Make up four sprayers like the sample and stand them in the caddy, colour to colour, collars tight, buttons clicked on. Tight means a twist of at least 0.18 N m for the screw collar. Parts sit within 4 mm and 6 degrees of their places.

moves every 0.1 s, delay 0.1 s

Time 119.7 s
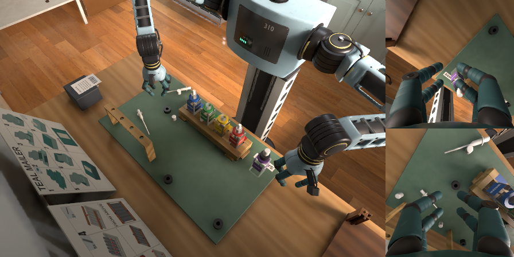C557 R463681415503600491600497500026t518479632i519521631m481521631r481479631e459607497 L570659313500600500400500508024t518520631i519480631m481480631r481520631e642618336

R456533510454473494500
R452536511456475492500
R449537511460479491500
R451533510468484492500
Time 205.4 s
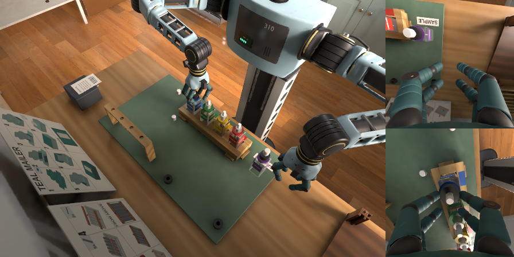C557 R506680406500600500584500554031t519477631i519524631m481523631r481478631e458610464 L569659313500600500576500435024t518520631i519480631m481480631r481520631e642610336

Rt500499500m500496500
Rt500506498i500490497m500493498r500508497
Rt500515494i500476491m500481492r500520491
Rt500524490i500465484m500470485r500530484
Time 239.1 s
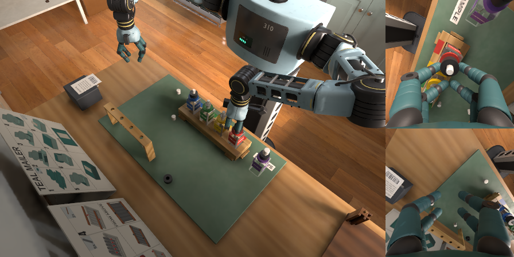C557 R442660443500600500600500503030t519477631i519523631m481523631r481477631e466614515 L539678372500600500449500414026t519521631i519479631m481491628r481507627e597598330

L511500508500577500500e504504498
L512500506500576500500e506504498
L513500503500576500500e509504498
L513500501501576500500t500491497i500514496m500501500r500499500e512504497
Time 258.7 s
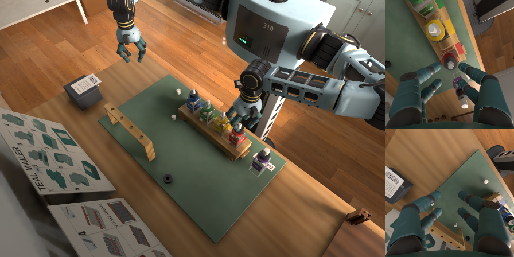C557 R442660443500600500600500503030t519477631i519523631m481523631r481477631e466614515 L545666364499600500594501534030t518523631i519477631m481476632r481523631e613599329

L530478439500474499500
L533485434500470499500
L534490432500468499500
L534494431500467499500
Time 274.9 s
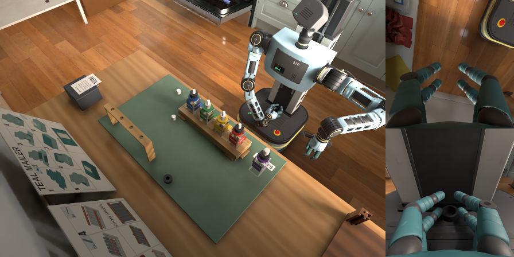C557 R662846529571512570570500429009t519486628i519511627m481522631r481479631e592780527 L646760388500600501547499588030t518523631i519477631m481476632r481523631e718710411

R499494499t500501500i500498499
R497491498
R495488496
R492485493
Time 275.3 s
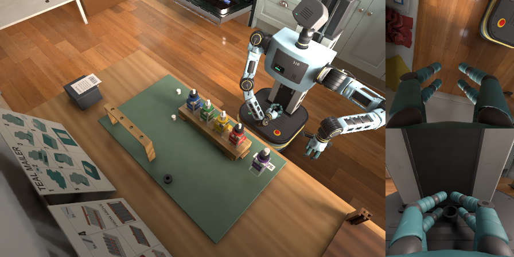C557 R661844528571512570570500429005t519487628i519509627m481522631r481479631e588779527 L646760388500600501547499588030t518523631i519477631m481476632r481523631e718710411

R492486493
hold
R497495498
hold
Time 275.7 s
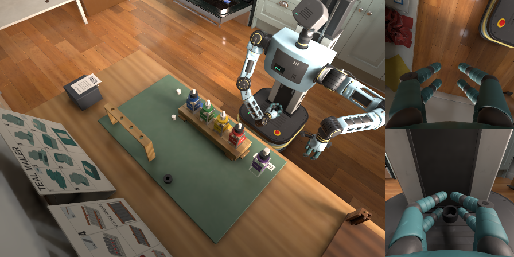C557 R659841526571512570570500429005t519487628i519509627m481523631r481479631e584778526 L646760388500600501547499588030t518523631i519477631m481476632r481523631e718710411

R500499500
hold
R500499500
R496496499 L499495500
R492491497 L498490499
R484485494 L495483497
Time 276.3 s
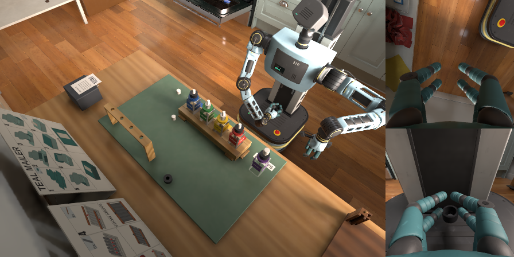C557 R659840526571512570570500429005t519487628i519509627m481523631r481479631e583778526 L646759388500600501547499588030t518523631i519477631m481476632r481523631e718710411

R477479491499499501500 L494477495
R467471488495493504500 L493472494
R459465487490486508500 L493471494
R452460486487481511500 L493475495
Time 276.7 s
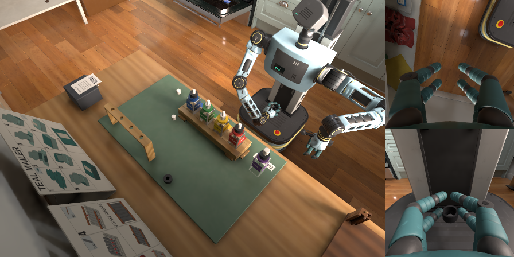C557 R651833523568516571572500431005t519487628i519509627m481523631r481479631e572773524 L644752386500600501547499588030t518523631i519477631m481476632r481523631e715707410

R447457486484478512500 L495480497
R442456487483477512500 L497488498
R439454488482476511500
R435453488482475510500
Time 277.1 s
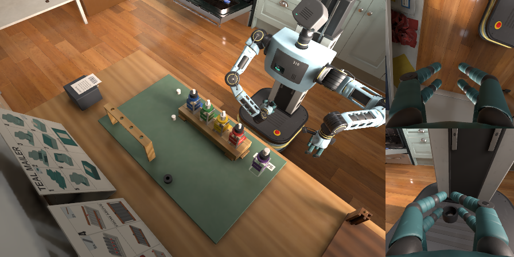C557 R634820519548537580586499449005t519487628i519509627m481523631r481479630e558757518 L642746385500600501547499588030t518523631i519477631m481476632r481523631e713705410

R433453489481475508500
R430453489481475507500
R429452489480476506500
R428451490480476505500
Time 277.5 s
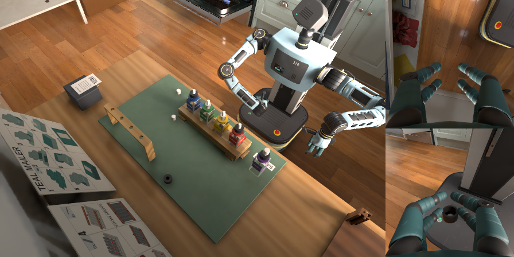C557 R612806515523558578596499473005t519487628i519509627m481523631r481479630e547739518 L642746385500600501547499588030t518523631i519477631m481476632r481523631e713705410

R427451490480476504500
R426450490479475503500
R426450491479475501500
R427450491479476500500e481445552
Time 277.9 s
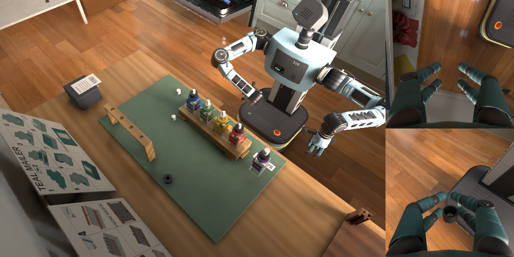C557 R589791511502576565600499498006t519487628i519509627m481523631r481479630e537721529 L642746385500600501547499588030t518523631i519477631m481476632r481523631e713705410

R428450491480476499500e486451558
R430451490480476498500e491459562
R432451490480476496500 L500499501
R434451490480476495500
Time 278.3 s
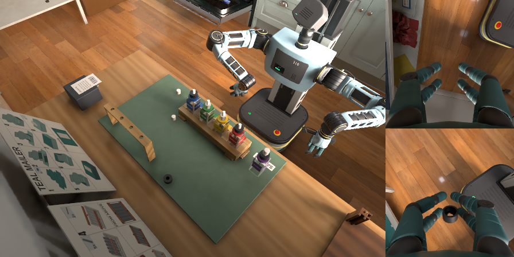C557 R566776507490589545597499523005t519487628i519509627m481523631r481479630e533707549 L642746385500600501547499588030t518523631i519477631m481476632r481523631e713705410

R436451490480476494500
R439452490481476493500
R443453490481476491500
R450456490483477491500
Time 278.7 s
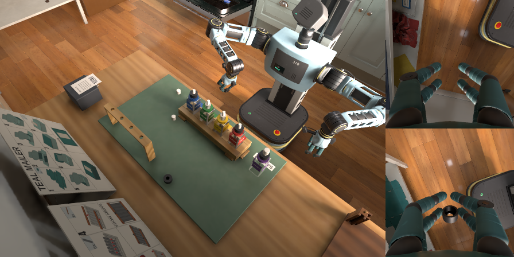C557 R546761503489597522588499547005t519487628i519509627m481523631r481479630e534705567 L642746385500600501547499588030t518523631i519477631m481476632r481523631e713705410

R457460490484479491500
R467467491487483492500
R476474492490486493500
R485483495
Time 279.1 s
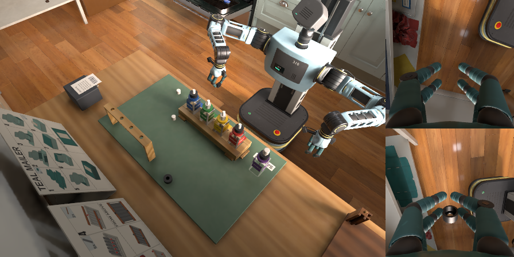C557 R534750500496600506577499564005t519487628i519509627m481523631r481479630e535705572 L642746385500600501547499588030t518523631i519477631m481476632r481523631e713705410

hold
hold
hold
hold
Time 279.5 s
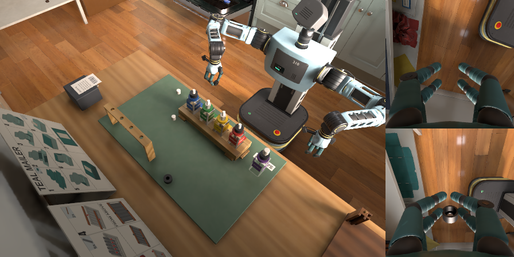C557 R531746498500600500572500570005t519487628i519509627m481523631r481479630e536705573 L642746385500600501547499588030t518523631i519477631m481476632r481523631e713705410

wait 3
L500499501
hold
hold
R501499501
R501496501e500496500 L500496501
R501492501e501491500 L500492500e499491500
R500487500e500485500 L500487500e499486500
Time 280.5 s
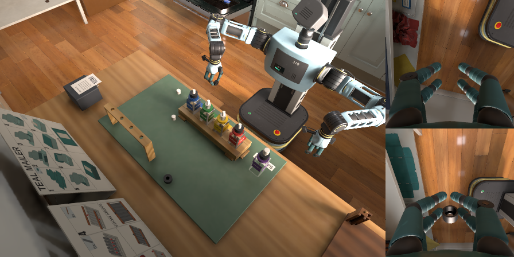C557 R531745498500600500572500570005t519487628i519509627m481523631r481479630e536704573 L642746385500600501547499588030t518523631i519477631m481476632r481523631e713704410

R500483500e500481500 L500482500e499482500
R500477500e500477500 L501478501e499477500
R501473501e500475500 L501473501e499475500
R501469501e500473499 L501469501e499473500
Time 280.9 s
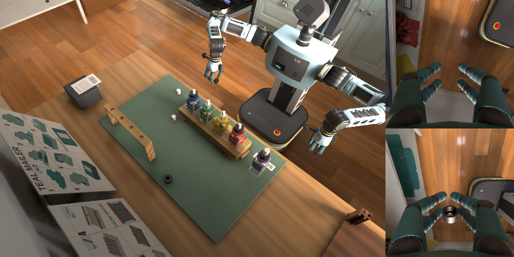C557 R531740498500600500572500570005t519487628i519509627m481523631r481479630e536697573 L642740385500600501547499588030t518523631i519477631m481476632r481523631e713698410

R501469501e500473499 L500468501e498473499
R500470501e500473499 L500469501e498472499
R500471501e500473500 L500471501e499472499
R500471501e500472500 L501470500e499471500
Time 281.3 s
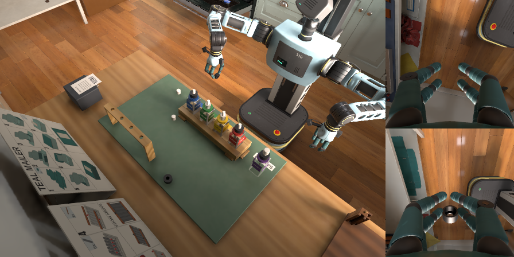C557 R531730498500600500572500570005t519487628i519509627m481523631r481479630e536689573 L642730385500600501547499588030t518523631i519477631m481476632r481523631e712689410

R501472500e500473500 L501472500e499472500
R501473500e500474499 L501474500e499474500
R501476500e500476500 L500477501e499476499
R500475501e500475500 L500475501e499475499
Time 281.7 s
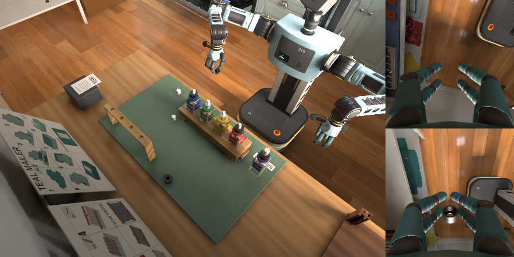C557 R531722498500600500572500570005t519487628i519509627m481523631r481479630e536680573 L642722385500600501547499588030t518523631i519477631m481476632r481523631e712681410

R500474501e500474500 L500474501e499474499
R500473501e500474500 L501473501e499473500
R501475501e500475500 L501475501e500475500
R501475501e500476500 L501475501e499475500
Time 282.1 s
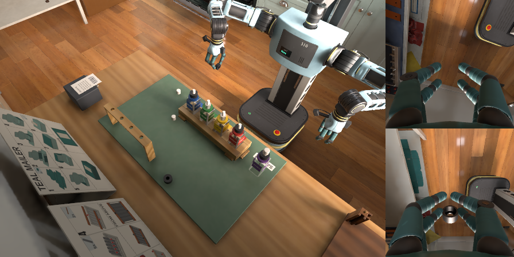C557 R531714498500600500572500570005t519487628i519509627m481523631r481479630e536672573 L642714385500600501547499588030t518523631i519477631m481476632r481523631e712673410

R501476501e500477500 L501476501e499476499
R500475501e500476500 L500475501e499475499
R500474500e500474499 L500474501e499474499
R500473500e500474499 L500473501e499473499
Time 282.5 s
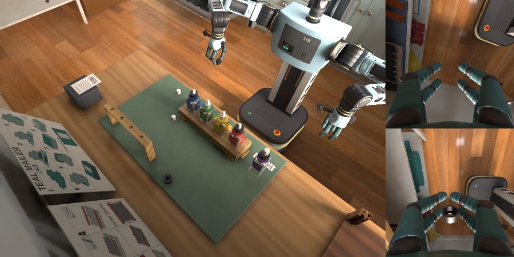C557 R531706498500600500572500570005t519487628i519509627m481523631r481479630e536665573 L642706385500600501547499588030t518523631i519477631m481476632r481523631e712665410

R501473500e500473499 L501472500e499473500
R501475501e500475500 L501474500e499474500
R501476501e500476500 L501476501e499476500
R500478501e500478500 L500478501e499477499
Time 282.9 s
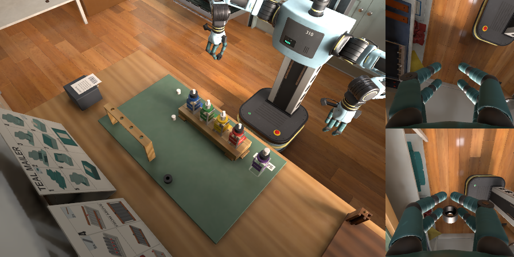C557 R531698498500600500572500570005t519487628i519509627m481523631r481479630e536656573 L642698385500600501547499588030t518523631i519477631m481476632r481523631e712657410

R500477501e500477500 L500477501e499476499
R500475501e500476500 L501475501e499475499
R501474501e500474500 L501474501e499474499
R501472501e500473500 L501472501e499473500
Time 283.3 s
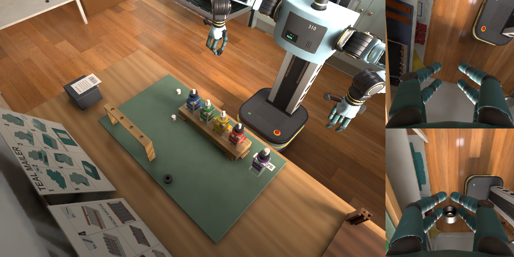C557 R531690498500600500572500570005t519487628i519509627m481523631r481479630e536649573 L642690385500600501547499588030t518523631i519477631m481476632r481523631e713649410

R501473501e500474499 L500473501e499474499
R500473500e500474499 L500472501e499473499
R500473500e500473499 L501473501e499473499
R500473501e500473500 L501472501e499472500
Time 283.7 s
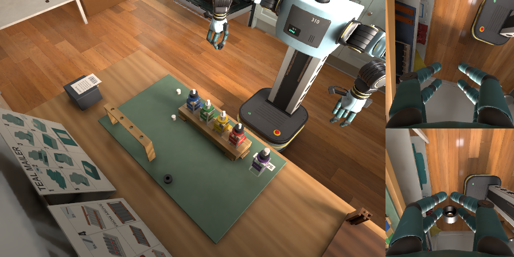C557 R531682498500600500572500570005t519487628i519509627m481523631r481479630e536641573 L642682385500600501547499588030t518523631i519477631m481476632r481523631e712641410

R501473501e500474500 L501473501e499473500
R501474501e500475500 L500474501e499474499
R501473501e500474499 L500474501e499473499
R501473501e500473500 L501473500e499473499
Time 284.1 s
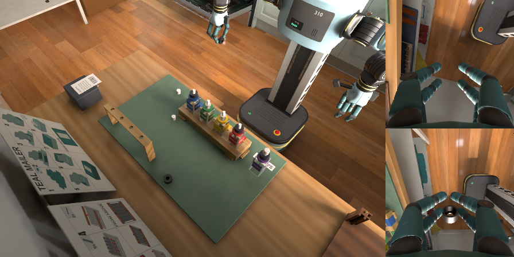C557 R531674498500600500572500570005t519487628i519509627m481523631r481479630e536632573 L642674385500600501547499588030t518523631i519477631m481476632r481523631e712633410

R501472501e500473500 L501472500e499472500
R501474501e500474500 L501474501e499474500
R500476501e500476499 L500475501e499475500
R500479501e500478500 L500479501e499477499
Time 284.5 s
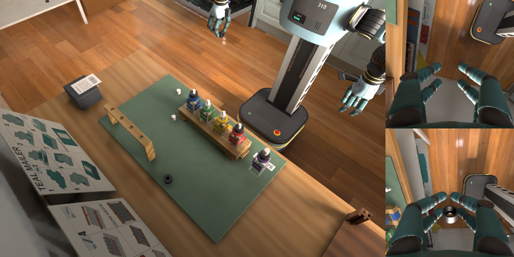C557 R531665498500600500572500570005t519487628i519509627m481523631r481479630e536624573 L642665385500600501547499588030t518523631i519477631m481476632r481523631e713624410

R500482501e499478500 L500482501e500477499
R501486501e499483500 L501487501e500481500
Re500489500 L501491501e500489499
hold
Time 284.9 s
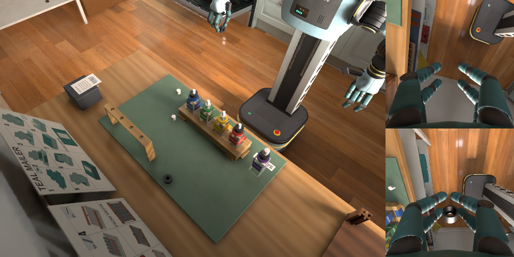C557 R531660498500600500572500570005t519487628i519509627m481523631r481479630e536619573 L642660385500600501547499588030t518523631i519477631m481476632r481523631e713619410

hold
hold
hold
hold
B502500500
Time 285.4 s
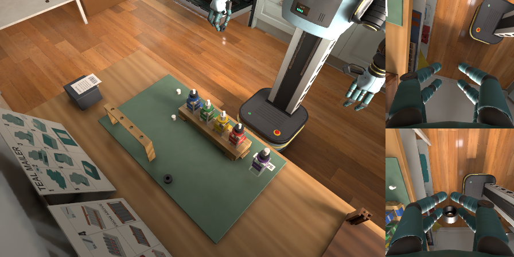C557 R531659498500600500572500570005t519487628i519509627m481523631r481479630e536618573 L642659385500600501547499588030t518523631i519477631m481476632r481523631e713618410

B508499500
B515498500
B523498500
B530497500
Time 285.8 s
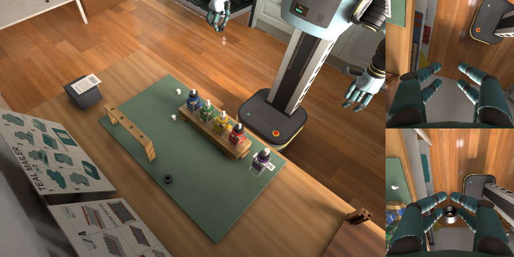C557 R527659495500600500572500570005t519487628i519509627m481523631r481479630e531618569 L638659381500600500547499588030t518523631i519477631m481476632r481523631e708618406

B537496500
B543496500
B548496500
B552495500
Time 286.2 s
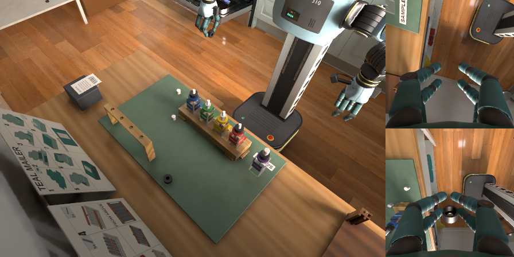C557 R513659484500600500572500570005t519487628i519509627m481523631r481479630e518618559 L624659370500600501547499588030t518523631i519477631m481476632r481523631e695618395

R500499500 B556494500
B559494500
B561494500
B562494500
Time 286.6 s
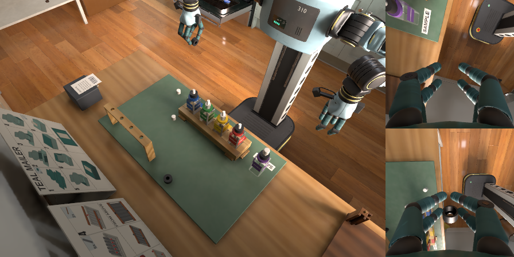C557 R494659468500600500572500570005t519487628i519509627m481523631r481479630e499618543 L605659355500600501547499588030t518523631i519477631m481476632r481523631e676618380

B562494500
B561494500
B559494500
B556494500
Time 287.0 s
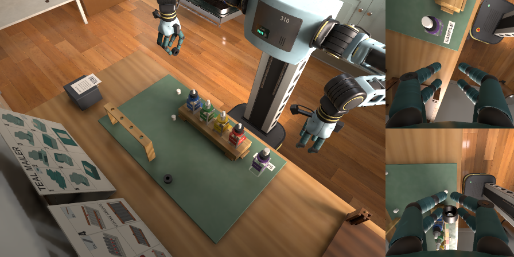C557 R474659452500600500572500570005t519487628i519509627m481523631r481479630e479618527 L585659339500600501547499588030t518523631i519477631m481476632r481523631e656618364

B553495500
B549495500
B544496500
B538496500
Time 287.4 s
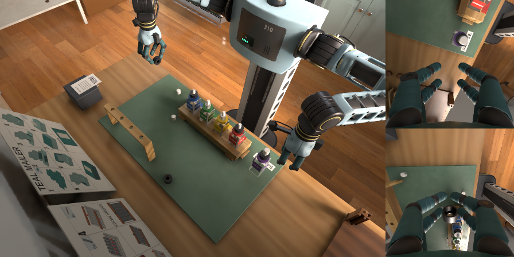C557 R458659439500600500572500570006t519487628i519509627m481523631r481479630e463618515 L569659326500600501547499588030t518523631i519477631m481476632r481523631e640618351

B531497500
L502499502 B524498500
R502499502 B517499500
B510499500
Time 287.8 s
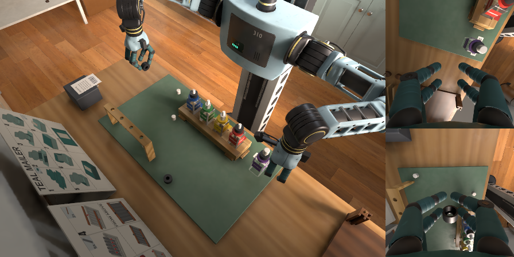C557 R449659432500600500572500570005t519487628i519509627m481523631r481479630e455618508 L560659319500600501547499588030t518523631i519477631m481476632r481523631e632618344

hold
hold
hold
hold
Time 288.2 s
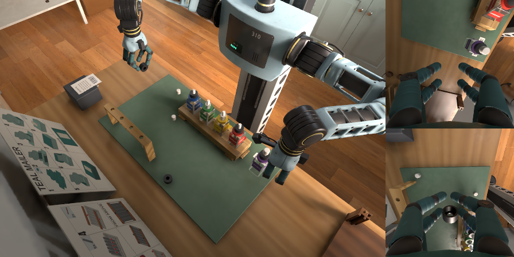C557 R449659432500600500572500570005t519487628i519509627m481523631r481479630e454618507 L560659319500600500547499588030t518523631i519477631m481476632r481523631e631618344

hold
hold
hold
hold
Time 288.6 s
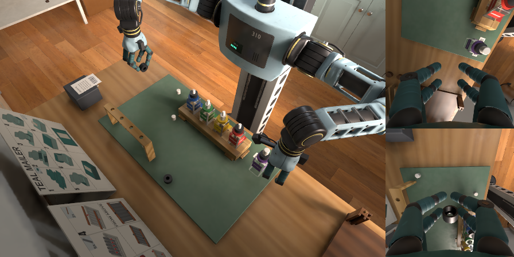C557 R449659432500600500572500570005t519487628i519509627m481523631r481479630e454618507 L560659319500600501547499588030t518523631i519477631m481476632r481523631e631618344

hold
hold
R501491500t500499501i500501501m500486496r500512497
R501484498t500498501i500503502m500488497r500510497
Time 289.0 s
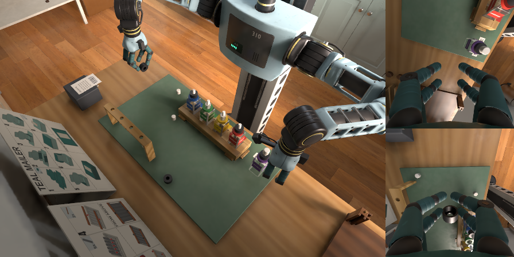C557 R449659432500600500572500570006t519487628i519509627m481523631r481479630e454618507 L560659319500600501547499588030t518523631i519477631m481476632r481523631e631618344

R504489490499500500500t500497501i500504502m500490497r500508498
R507503480499500499500t500497501i500504502m500491498r500507498
R510526470498500498500i500504501m500492497
R511545463497500497500t500498500r500506498
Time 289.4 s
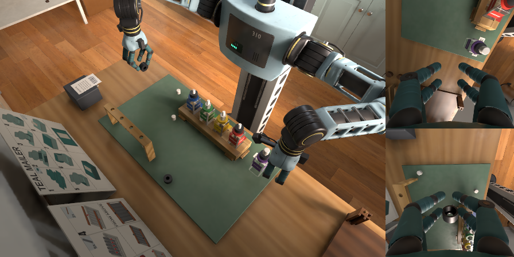C557 R450658427501600500572500570013t519484630i519513629m481523631r481479631e453617502 L560659319500600501547499588030t518523631i519477631m481476632r481523631e631618344

R512559459496500497500i500503500m500492498
R513566458496500497500t500499500m500493498
R513570459495500497500e495519466
R513571460495500497500r500506498
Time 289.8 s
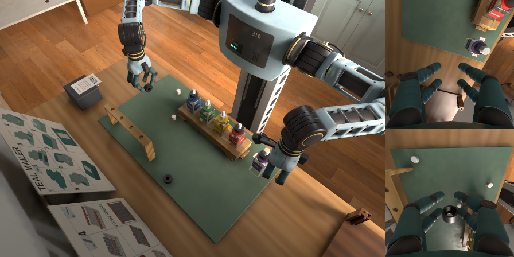C557 R454678413504600497572499570017t519483630i519516629m481523631r481478631e451622492 L560659319500600501547499588030t518523631i519477631m481476632r481523631e631618344

R512570462495500497500t500499500
R511566465495500497500
R509555472r500505499
R507542480496500499500
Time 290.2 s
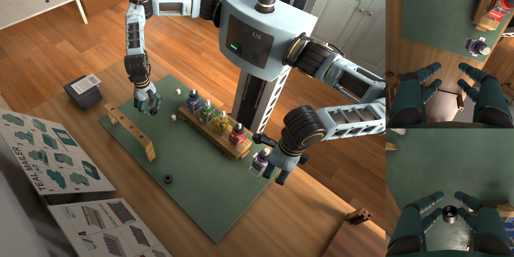C557 R458699401508599493571499570018t519482630i519516629m481523631r481478630e451629480 L560659318500600501547499588030t518523631i519477631m481476632r481523631e631619344

R505529488
R502520494498500500500i500501501
R501514499
R500509500
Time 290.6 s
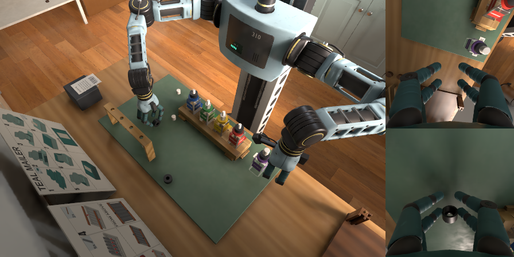C557 R459707398509599491571500570019t519482630i519517629m481523631r481478631e451633477 L560659319500600501547499588030t518523631i519477631m481476632r481523631e631619344

hold
hold
hold
hold
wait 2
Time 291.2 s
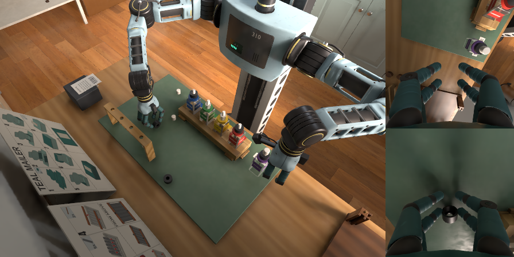C557 R459708398508599491571500570019t519482630i519517630m481523631r481478631e451634477 L560659319500600501547499588030t518523631i519477631m481476632r481523631e631619344

R500499502
hold
R501499502
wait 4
Rm500494499r500505499
Rt500496501i500504501m500498500r500501500
Rt500491501i500509501m500504500r500496500
Rt500490501i500511501m500506500r500493500
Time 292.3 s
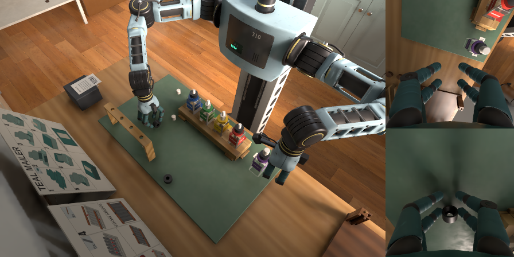C557 R459708398508599491571500570026t519478630i519520630m481524631r481477631e451634477 L560659319500600501547499588030t518523631i519477631m481476632r481523631e631619344

Rm500506500r500493500
Rr500496500
Rm500502500
hold
Ri500501500
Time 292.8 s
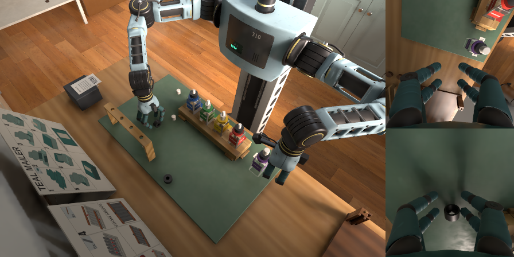C557 R459708398508599491571500570041t519471631i519529631m481529631r481471631e451634477 L560659319500600501547499588030t518523631i519477631m481476632r481523631e631619344

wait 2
R501498501504500504500t500496500i500505500m500504500r500496500
R502497501508500508500
R503495500513500513500i500504500
R505495499516500516500
R505495499518500518500
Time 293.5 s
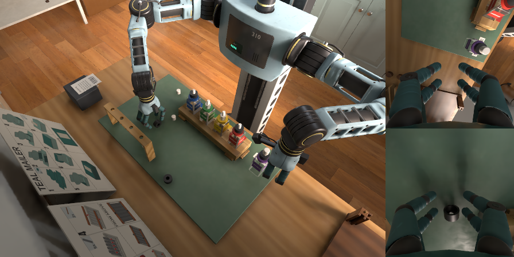C557 R459707398500600500571500570049t519468631i519533631m481532631r481468631e453631471 L560659319500600501547499588030t518523631i519477631m481476632r481523631e631619344

R506495499519500519500
R505495498519500519500
R505495498519500519500
R504496498519500519500
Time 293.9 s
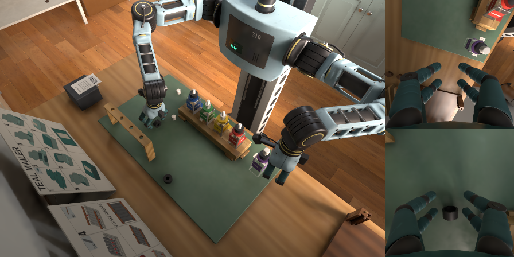C557 R460706398480596520571500570049t519468631i519533631m481533631r481467631e458629457 L560659318500600501547499588030t518523631i519477631m481476632r481523631e631619344

R504497497519500519500
R504498498519500519500
R504498497519500519500
R504499498519499519500
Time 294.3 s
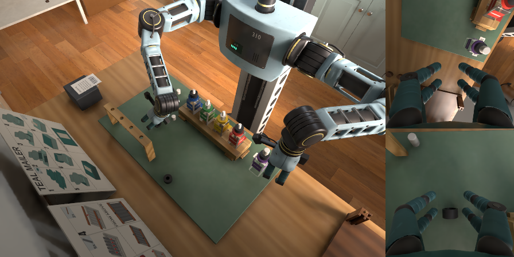C557 R461705397462584539572500570049t519468631i519533631m481533631r481467631e467630444 L560659318500600501547499588030t518523631i519477631m481476632r481523631e631619344

R504499498519499518500
R504499498513499514500
R503500499507500508500
hold
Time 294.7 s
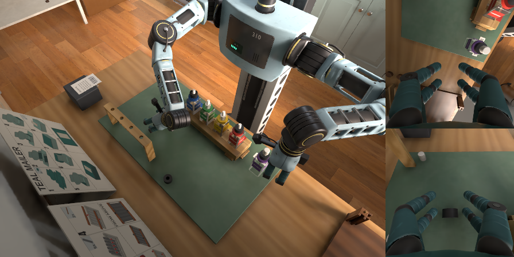C557 R462705397448567553571500570049t519468631i519533631m481533631r481467631e476634435 L560659318500600501547499588030t518523631i519477631m481476632r481523631e631619344

R500500502
hold
hold
R502500500504500504500t500502500i500496500m500496500r500504500
